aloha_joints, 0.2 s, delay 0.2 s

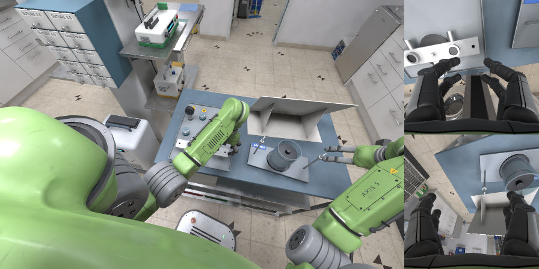R joints 20 -26 85 76 125 141 15, 493 -351 281, 41 -15 -90, 3 99 -15, 126, tips 18 -74 147, 18 74 147, -18 74 147, -18 -74 147. L joints -19 -30 94 41 130 134 -120, 447 72 131, 0 0 -100, 0 -100 0, 42, tips 18 29 146, 18 -29 146, -18 -29 146, -18 28 146. Torso joints 787. Base. Head 24 57. Camera 97 29 770, 49 22 -84, 41 -91 0
[-0.332, -0.526, 1.648, 0.719, 2.276, 2.334, -2.103, 0.33, 0.018, 0.029, 0.146, 0.018, -0.029, 0.146, -0.018, -0.029, 0.146, -0.018, 0.028, 0.146, 0.356, -0.452, 1.482, 1.334, 2.185, 2.463, 0.258, 1.00, 0.018, -0.074, 0.147, 0.018, 0.074, 0.147, -0.018, 0.074, 0.147, -0.018, -0.074, 0.147, 0.787, 0.000, 0.000, 0.000, 0.426, 0.998]

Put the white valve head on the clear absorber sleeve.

[-0.335, -0.525, 1.648, 0.718, 2.274, 2.335, -2.100, 0.34, 0.018, 0.029, 0.147, 0.018, -0.029, 0.146, -0.018, -0.029, 0.147, -0.018, 0.029, 0.146, 0.360, -0.452, 1.481, 1.335, 2.189, 2.462, 0.256, 1.00, 0.018, -0.074, 0.147, 0.018, 0.074, 0.147, -0.018, 0.074, 0.147, -0.018, -0.074, 0.147, 0.787, -0.002, 0.001, 0.166, 0.425, 0.999]
